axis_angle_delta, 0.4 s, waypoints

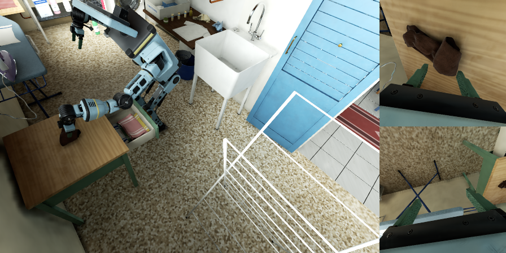R 406 -316 962, 41 0 -91, 0 100 0, 110. L 740 271 798, 28 -30 -91, 9 95 -28, 70. Base. Camera 640 1185 1806, -43 -40 -81, -77 63 10

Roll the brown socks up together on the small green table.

right position: 0.0 0.0 0.0
left position: 0.4 1.6 -3.0; rotation: -0.94 -0.02 0.34 10.5; gripper: 6.7
